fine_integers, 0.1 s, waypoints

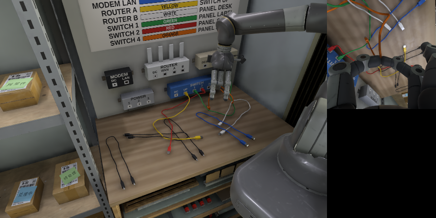R 567 -238 214, 0 8 -100, -75 66 5, 0, tips 0 -13 158, 30 94 176, 0 7 160, -30 95 176. Base. Camera 2 438 711, 68 -44 -59, -56 -82 -4
56704,-23843,21352,-12760,28374,1126,0,0,-1256,15773,3034,9440,17607,0,709,15979,-3034,9469,17620,0,0,0

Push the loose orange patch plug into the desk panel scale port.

56768,-24211,22793,-12614,28440,1124,0,0,-518,15331,3034,9406,17622,0,-459,15260,-3034,9476,17613,2,0,-11
